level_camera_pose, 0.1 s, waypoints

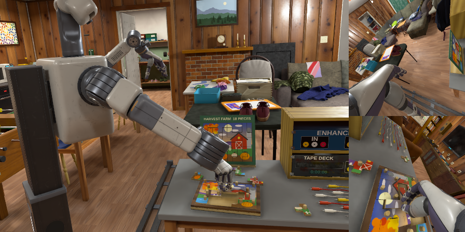R 164 567 1033, 1 100 -1, 74 -2 -67, 2, tips 15 38 125, 24 56 126, 6 55 126, -10 43 57, -22 41 52. L -106 164 1528, 0 100 0, -82 0 -58, 96, tips 15 12 123, 21 -106 124, 4 -106 125, -13 -107 122, -28 -104 102. Base. Camera 611, -1 25 97, 100 6 0
R541642508501600499574498433002t500500500i500500500m500500500r500500500l500500500 L473541632500600500418500442096t500500500i500500500m500500500r500500500l500500500 B500500500

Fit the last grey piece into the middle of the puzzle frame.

R541643508501600499575498434000t501511497i499495498m500496497l501499501
